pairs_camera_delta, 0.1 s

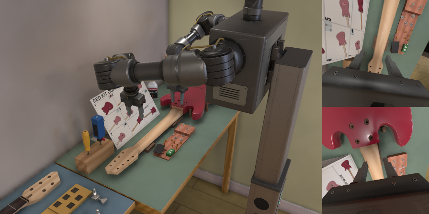R 91 -34 1717, 1 87 49, 85 25 -46, 44. L -121 34 1472, 9 79 61, 85 26 -46, 60. Base. Camera 951, -1 -87 -49

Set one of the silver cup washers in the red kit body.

R: position x=-9 y=+45 z=-38 rotation rx=+0.0 ry=+0.0 rz=+0.1 grip=-23 | L: position x=-45 y=-19 z=-41 rotation rx=-3.9 ry=-0.8 rz=+1.6 | base forward=+0 left=+0 turn_left=+0.0
